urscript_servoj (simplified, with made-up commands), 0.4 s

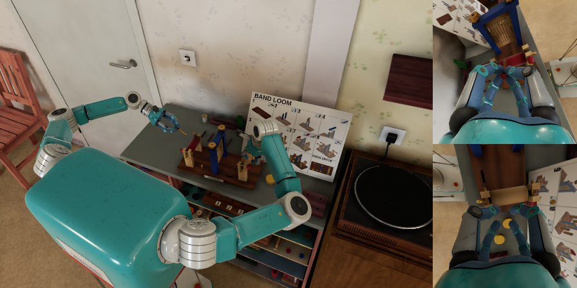R joints 58 40 -40 88 73 -88 90, 542 -163 160, 14 32 -94, 75 -65 -11, 26, tips 0 -20 123, 20 0 123, 0 20 123, -20 0 123. L joints 49 62 -49 93 -53 50 -133, 510 191 187, 15 -85 -51, -88 -34 32, 9, tips 0 9 121, 12 0 121, 0 -13 122, -10 0 121. Torso joints 448. Base. Camera -213 -561 1125, 56 42 -72, 53 -84 -8
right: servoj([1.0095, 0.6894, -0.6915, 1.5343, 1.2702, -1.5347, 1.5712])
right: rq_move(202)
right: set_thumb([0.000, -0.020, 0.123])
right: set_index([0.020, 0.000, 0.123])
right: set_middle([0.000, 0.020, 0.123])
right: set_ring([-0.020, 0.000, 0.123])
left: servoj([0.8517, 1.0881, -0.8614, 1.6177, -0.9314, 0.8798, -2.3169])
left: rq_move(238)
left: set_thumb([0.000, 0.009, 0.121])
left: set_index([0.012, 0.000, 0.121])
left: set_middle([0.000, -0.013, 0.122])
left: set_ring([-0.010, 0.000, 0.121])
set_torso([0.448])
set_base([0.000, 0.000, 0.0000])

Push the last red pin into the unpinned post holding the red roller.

right: servoj([1.2660, 0.4613, -0.8986, 1.1850, 1.2077, -1.7362, 1.4516])
right: rq_move(201)
right: set_ring([-0.021, 0.000, 0.123])
left: servoj([0.6250, 0.8035, -0.6583, 1.1654, -0.5533, 1.0966, -2.5917])
left: rq_move(255)
left: set_thumb([0.002, -0.019, 0.098])
left: set_index([-0.030, -0.002, 0.070])
left: set_middle([0.002, 0.030, 0.067])
left: set_ring([0.028, -0.003, 0.083])
set_base([0.000, 0.000, -0.0001])
